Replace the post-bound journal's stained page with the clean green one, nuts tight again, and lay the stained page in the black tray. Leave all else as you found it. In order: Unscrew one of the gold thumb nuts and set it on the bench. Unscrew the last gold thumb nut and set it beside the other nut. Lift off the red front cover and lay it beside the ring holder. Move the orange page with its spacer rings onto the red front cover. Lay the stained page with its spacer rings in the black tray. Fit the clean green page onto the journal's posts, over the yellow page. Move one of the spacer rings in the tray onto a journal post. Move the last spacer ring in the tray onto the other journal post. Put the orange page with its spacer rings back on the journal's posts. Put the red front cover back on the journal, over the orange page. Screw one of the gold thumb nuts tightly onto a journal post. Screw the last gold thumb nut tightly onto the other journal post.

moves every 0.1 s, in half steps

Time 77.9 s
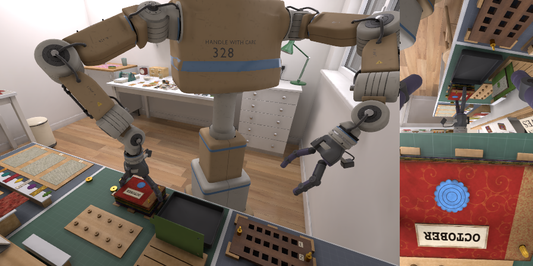C528 R448628375499600500592501462126t500417641i500584641e411517381 L568589353443582505491500400095t500556646i500445647e625498397

Rt500507503i500483507
Rt500518506i500468509
Rt500525508i500461509
Rt500525508
Rt500526509i500461509
hold
Rt500526508
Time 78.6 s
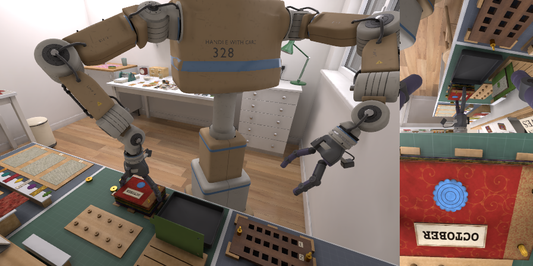C528 R448628375499600500592501462126t500418641i500580642e411517381 L568589353443582505491500400095t500556646i500445647e625498397

Rt500527508
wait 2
R500498503
R501496501
R501486501
R501476501
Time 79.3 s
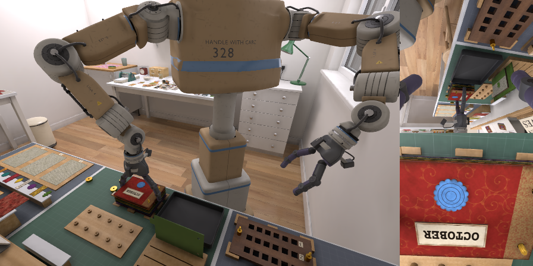C528 R448627375499600500592501462126t500418641i500580642e410516381 L568589353443582505491500400095t500556646i500445647e625498397

R500472503
R501474501
R501482501
hold
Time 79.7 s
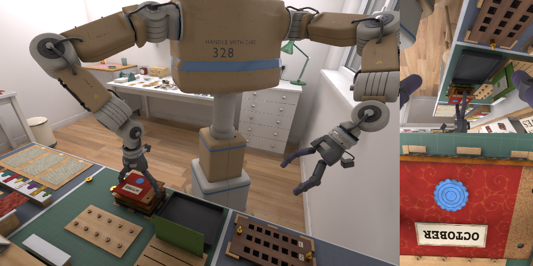C528 R448622374499600500592501462126t500418641i500580642e409514382 L568589353443582505491500400095t500556646i500445647e625498397

Ri500462509
hold
R500496500
R497488492
R489482479
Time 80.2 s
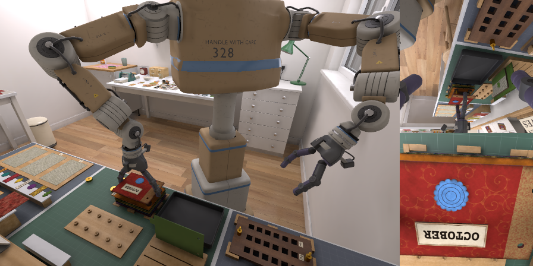C528 R448621373499600500592501462126t500419641i500580642e408513382 L568589353443582505491500400095t500556646i500445647e625498397

R479486461
R470492442501500499500
R464496428
R460498416
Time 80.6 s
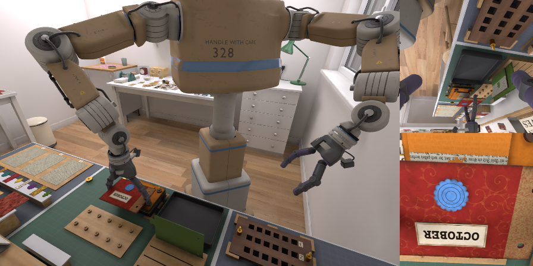C528 R441620361500600501592500462126t500419641i500580642e408511381 L568589353443582505491500400095t500556646i500445647e625498397

R460500416e522498474
R462502423499502501500
R471516440
R479532458
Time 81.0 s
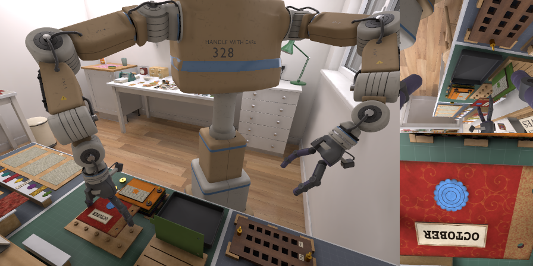C528 R433622345500600501592500461126t500419641i500580642e413512376 L568589353443582505491500400095t500556646i500445647e625498397

R486544476t500527508i500463509
R496548493
R500538500
R501522501
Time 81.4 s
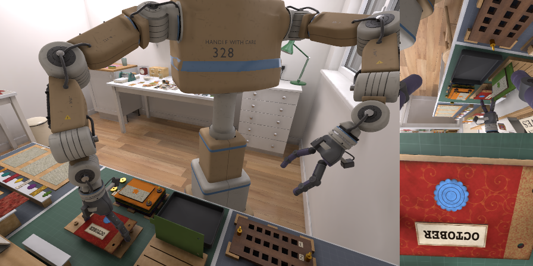C528 R431632341500600501592500461126t500419641i500580642e419519373 L568589353443582505491500400095t500556646i500445647e625498397

R502510504
hold
hold
Rt500513505i500482506
Rt500500499i500500501
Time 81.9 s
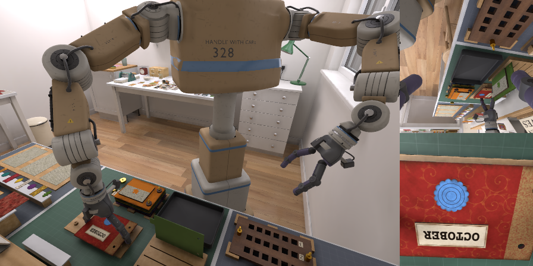C528 R431634341499600501592501461126t500418641i500581642e420520373 L568589353443582505491500400095t500556646i500445647e625498397

Rt500498499i500502499
Rt500496497i500503497
R501490501t500491494i500507495
R500482503t500491494i500509493
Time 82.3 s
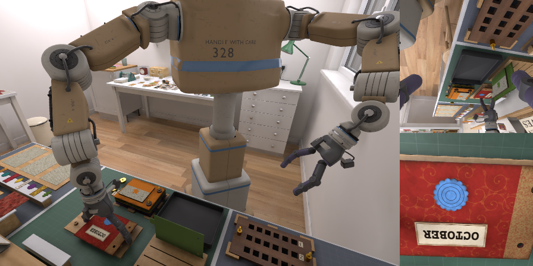C528 R431633341500600501592500461126t500412637i500586638e419520373 L568589353443582505491500400095t500556646i500445647e625498397

R503466506t500495497i500505497
R506452511t500500501
R514442529i500499501
R524440550
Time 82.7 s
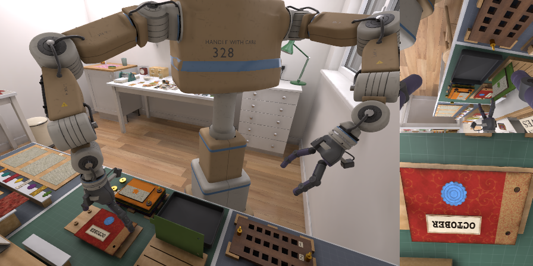C528 R433623345500600500592500461126t500409636i500590636e414514376 L568589353443582505491500400095t500556646i500445647e625498397

R537460575t500501500
R547480596
R547494602
R547496599501498499500e493504510
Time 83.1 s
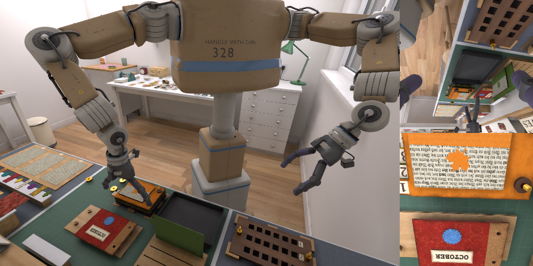C528 R443619365499600500592501461126t500410636i500589636e408511382 L568589353443582505491500400095t500556646i500445647e625498397

R538498579e500506503
R527504556499500499500e503508500
R517522532
R506538514
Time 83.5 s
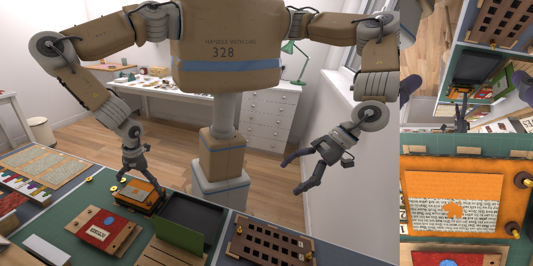C528 R448623375500600499592500461126t500410636i500589636e408513382 L568589353443582505491500400095t500556646i500445647e624498397

R502542504
R503534503
R500520503
R500506503500500500500
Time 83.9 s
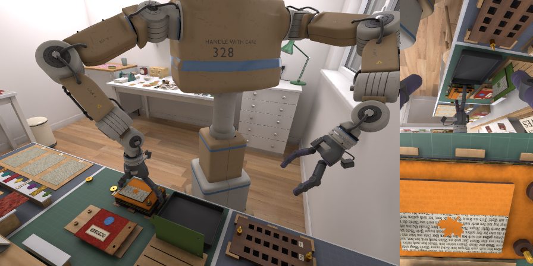C528 R448630375500600500592500462126t500410636i500589637e411518381 L568589353443582505491500400095t500556646i500445647e624498397

hold
R501498501
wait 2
Rt500505504i500495504
R501496501500500503500t500511508i500489508
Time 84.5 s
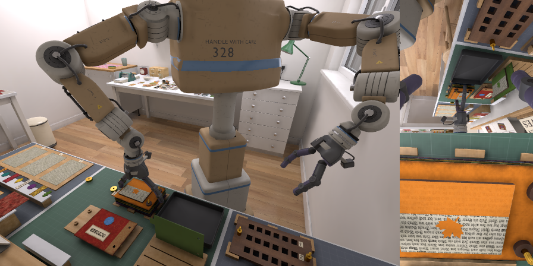C528 R448630375500600500592500462126t500410636i500589637e411518381 L568589353443582505491500400095t500556646i500445647e624498397

Rt500511508i500488508
Rt500503502i500494503
Rt500509503i500483506
R500498503t500520506i500468509
Rt500526508i500459509
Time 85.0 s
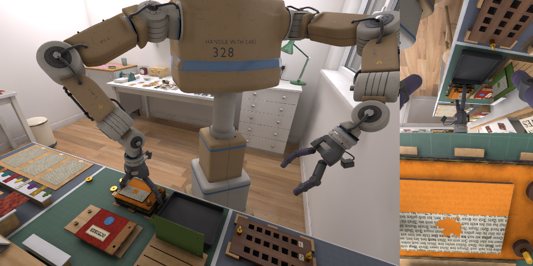C528 R448630375499600500592501462126t500418641i500581642e411518381 L568589353443582505491500400095t500556646i500445647e624498397

hold
Rt500526508i500459509
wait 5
R503494503
R503486503
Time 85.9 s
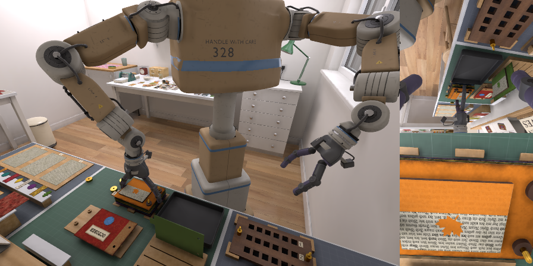C528 R448630375499600500592501462126t500419642i500580642e411518381 L568589353443582505491500400095t500556646i500445647e624498397

R501478501
R501474501
R500474503
R500474503
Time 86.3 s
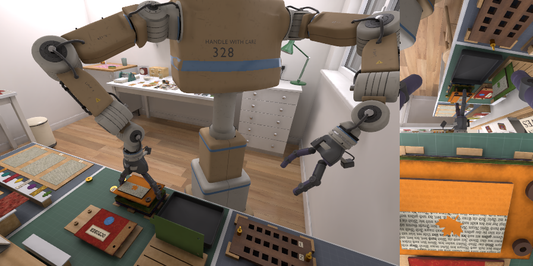C528 R448625375499600500592501462126t500419642i500580642e410515381 L568589353443582505491500400095t500556646i500445647e624498397

R503474503
R501482501
hold
hold
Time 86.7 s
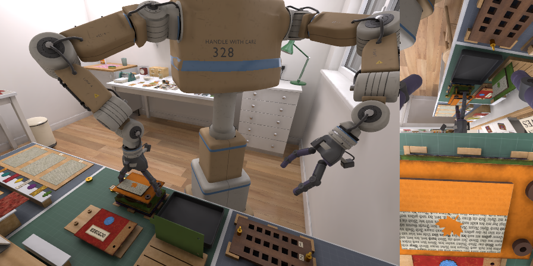C528 R448622375499600500592501462126t500419642i500580642e409514382 L568589353443582505491500400095t500556646i500445647e624498397

R499490499500506500500
R494484492500514500500
R489486482500526500500
R484492474500534500500
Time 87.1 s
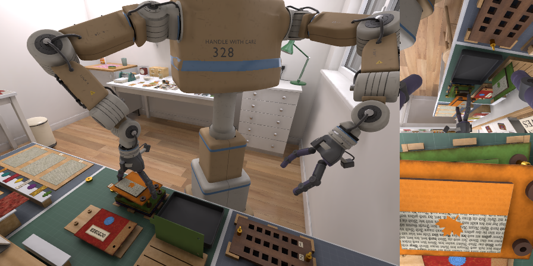C528 R446620371499600500586501449126t500419642i500580642e408512382 L568589353443582505491500400095t500556646i500445647e624498397

R479496464500536500500
R473496456500538500500
R469496449500538500500
R467496445497536500500
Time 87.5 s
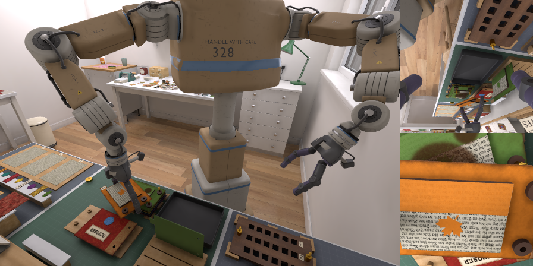C528 R441620363500600501571501429126t500419642i500580642e407511382 L568589353443582505491500400095t500556646i500445647e624498397

R464496442497538500500
R464496442500538500500t500527508i500461509
R467496445500538500500
R472498454499536501500
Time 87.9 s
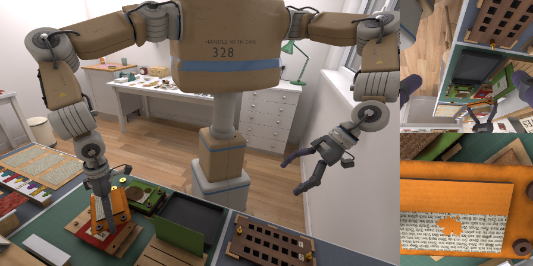C528 R433620350500600501547501412126t500419642i500580642e409511380 L568589353443582505491500400095t500556646i500445647e625498397

R477504463499534501500
R482514472499534501500
R487530482499526501500e526520481
R492542488499516499500
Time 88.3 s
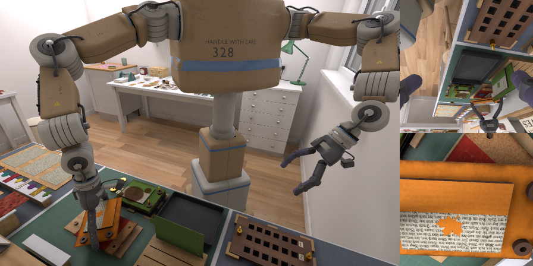C528 R428625342500600501524501403126t500419642i500580642e413514377 L568589353443582505491500400095t500556646i500445647e625498397

R497540492499508499500
R500532500
R502520504499500501500
R502510504
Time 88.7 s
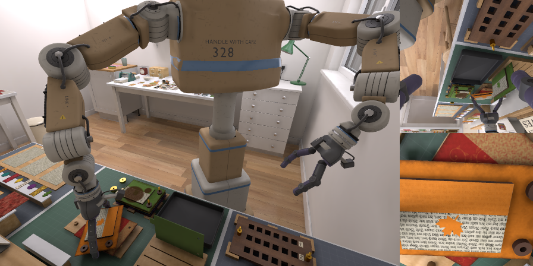C528 R428632341500600500521500402126t500419642i500580642e417519376 L568589353443582505491500400095t500556646i500445647e625498397

R502504504
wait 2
Rt500520507i500471509
Rt500507503i500490504
Rt500499499i500501499
R501496501t500497498i500503498
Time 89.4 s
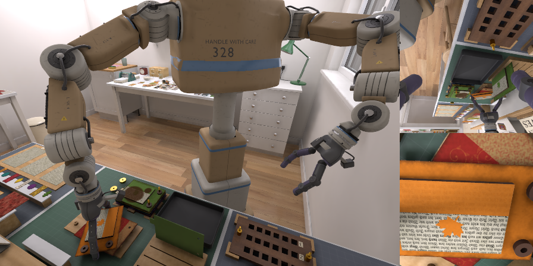C528 R428633342500600500521500402126t500417641i500583641e417520376 L568589353443582505491500400095t500556646i500445647e625498397

R501490501t500495497i500504497
R502482504t500491493i500508494
R503466506t500493495i500506496
R505452510500494500500t500497497i500503498
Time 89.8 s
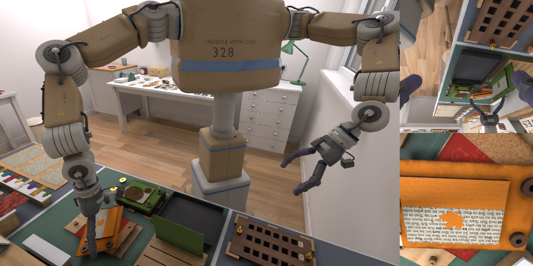C528 R428628342500600500522500402126t500409635i500589636e415517376 L568589353443582505491500400095t500556646i500445647e625498397

R512446525500480500500t500500501
R526448543500464500500t500501501
R541464568500448500500
R551484589500438500500
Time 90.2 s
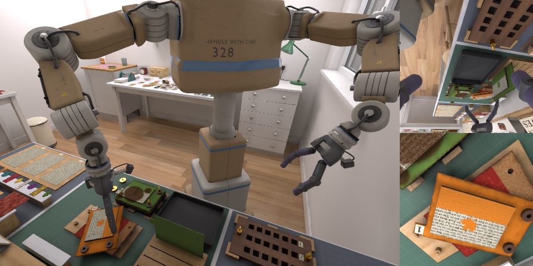C528 R434620353500600499551500414126t500410636i500589636e408511381 L568589353443582505491500400095t500556646i500445647e625498397

R557496600501438501500
R560496603500436500500
R553498590501440499500
R542498572501446499500e508510494
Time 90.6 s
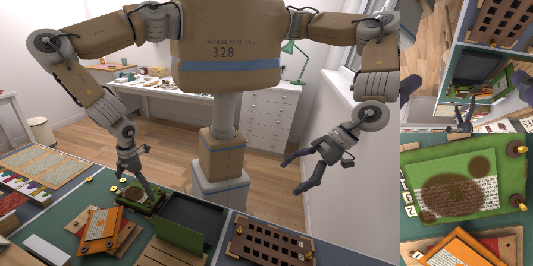C528 R445619371500600499582500442126t500410636i500589636e407512383 L568589353443582505491500400095t500556646i500445647e624498397

R527506547500466500500
R515518525500482500500
R506538511
R502552504
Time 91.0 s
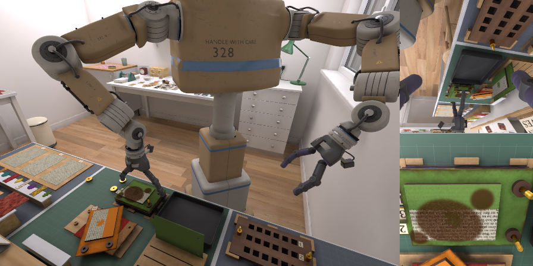C528 R449626377500600500590500457126t500410636i500589636e409515382 L568589353443582505491500400095t500556646i500445647e624498397

R500546503
R500530503
R500512503
R500502503
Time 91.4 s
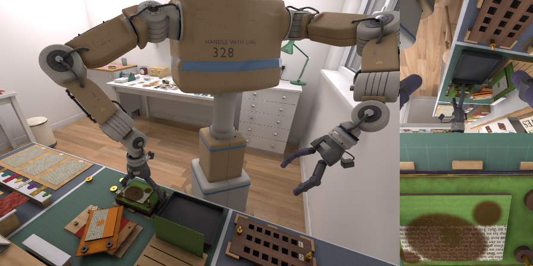C528 R449632377500600500590500457126t500410636i500589636e412520381 L568589353443582505491500400095t500556646i500445647e625498397

R501498501
hold
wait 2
Rt500511508i500490508
R500494500501500501500
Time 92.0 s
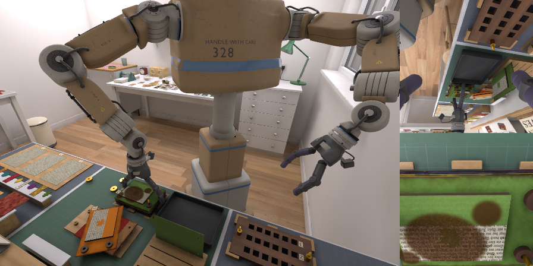C528 R449632377500600500590500457126t500415640i500586639e412520381 L568589353443582505491500400095t500556646i500445647e624498397

Rt500511508i500488508
Rt500505502i500490504
Rt500514505i500475508
Rt500524507i500460509
Rt500526508i500460509
Rt500529508i500458509
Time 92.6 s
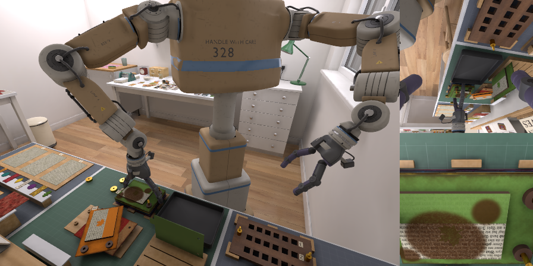C528 R449632377500600501590501457126t500419642i500581642e412520381 L568589353443582505491500400095t500556646i500445647e624498397

Ri500459509
Rt500528508
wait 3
R502498504496500502500
R500494506494500503500
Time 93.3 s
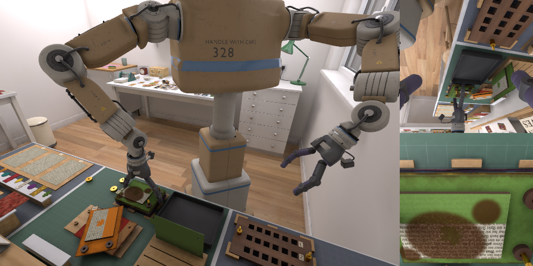C528 R449632377499600499590501457126t500419642i500581642e412520381 L568589353443582505491500400095t500556646i500445647e624498397

R500488506
R500482503499500501500
R501476501
R503474503
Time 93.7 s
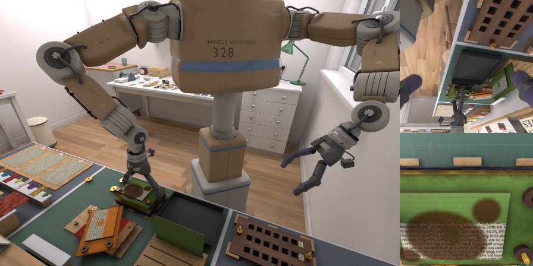C528 R449628377498600498590501457126t500419642i500581642e411518382 L568589353443582505491500400095t500556646i500445647e625498397

R502472504
R500474503
R501476501
R500478503
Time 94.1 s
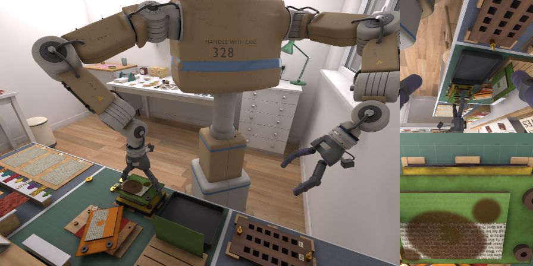C528 R449624377498600498590501457126t500419642i500581642e409516382 L568589353443582505491500400095t500556646i500445647e625498397

R500484503
hold
hold
hold
R511486497
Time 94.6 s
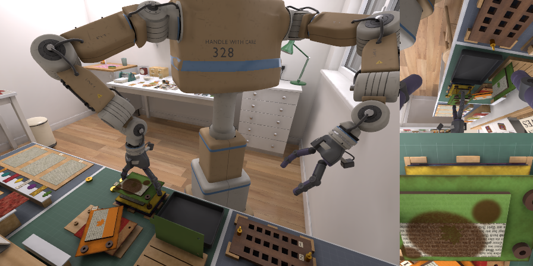C528 R449622377498600498590501457126t500419642i500581642e408515382 L568589353443582505491500400095t500556646i500445647e624498397

R525478491
R542478484
R557482477500498500500e545510457
R574490471501498499500e562516448
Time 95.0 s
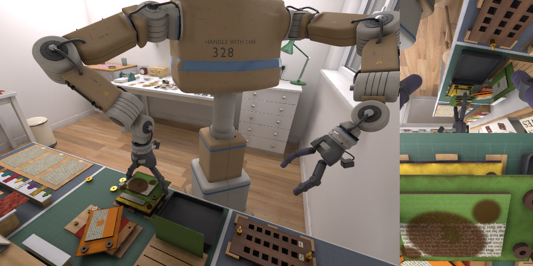C528 R457618373498600498591501458126t500419642i500581642e414516377 L568589353443582505491500400095t500556646i500445647e624498397

R589496463e577522444
R593496461
R596496458
R591496461501498499500
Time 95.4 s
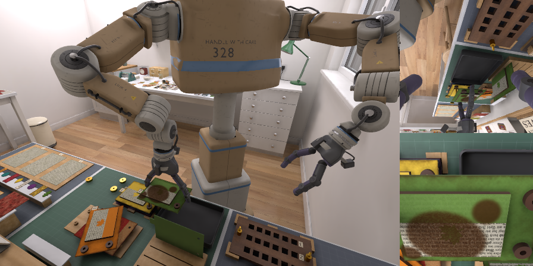C528 R477618364499600499591500458126t500419642i500581642e432520365 L568589353443582505491500400095t500556646i500445647e625498397

R585496465t500529508i500460509
R574502471
R556510478
R538528486
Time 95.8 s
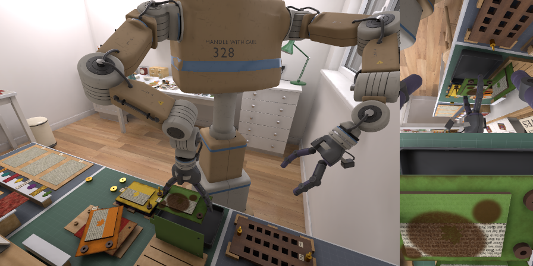C528 R493619356499600500591500459126t500419642i500581642e447523361 L568589353443582505491500400095t500556646i500445647e625498397

R520544494
R507550498
R500546500
R499536504
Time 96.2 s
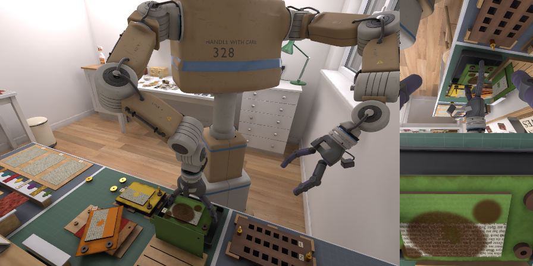C528 R496630355499600500591500459126t500419642i500581642e452529363 L568589353443582505491500400095t500556646i500445647e625498397

R499522504
R500510503
hold
hold
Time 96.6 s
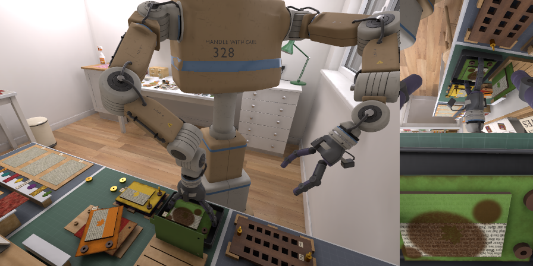C528 R496634355500600499591500459126t500419642i500581642e453531364 L568589353443582505491500400095t500556646i500445647e625498397

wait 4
R499496501
hold
hold
hold
R500498503t500514505i500480507
R500500503t500501500i500500501
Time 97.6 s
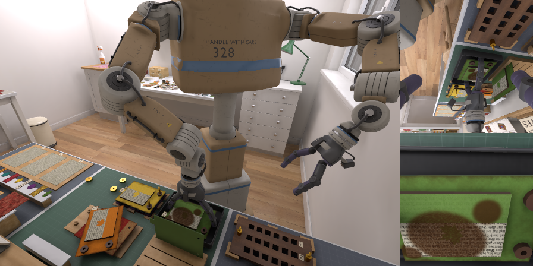C528 R495634355500600499591500459126t500419642i500581642e452531364 L568589353443582505491500400095t500556646i500445647e625498397

R500498503t500498499i500502499
R500494503t500496497i500503497
R500482503t500493495i500503497e501486493
R500470503t500495497i500502499
